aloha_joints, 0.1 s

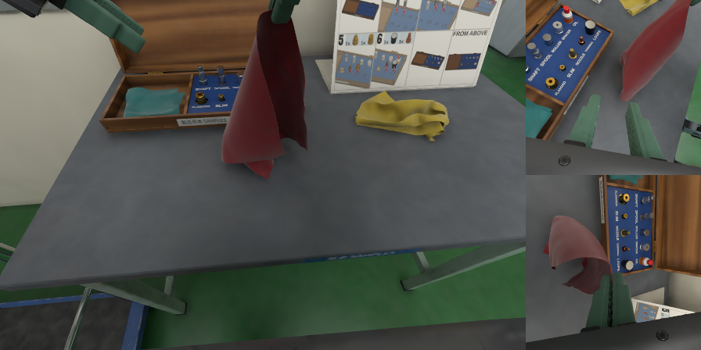R joints 154 26 -81 101 -88 88 -27, 535 -47 269, 50 17 -85, 82 21 53, 2. L joints 136 46 -70 95 -65 78 -17, 557 141 237, 17 -63 -76, -95 -30 3, 31. Torso joints 264. Base. Head -4 53. Camera 231 -5 355, 60 -4 -80, -7 -100 0
[2.370, 0.801, -1.217, 1.662, -1.142, 1.369, -0.301, 0.28, 2.696, 0.448, -1.419, 1.760, -1.528, 1.543, -0.468, 0.01, 0.264, 0.000, 0.000, 0.000, -0.069, 0.926]

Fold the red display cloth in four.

[2.280, 0.856, -1.185, 1.697, -1.079, 1.280, -0.420, 0.28, 2.733, 0.400, -1.413, 1.624, -1.432, 1.643, -0.487, 0.00, 0.262, 0.000, 0.000, 0.000, -0.069, 0.926]
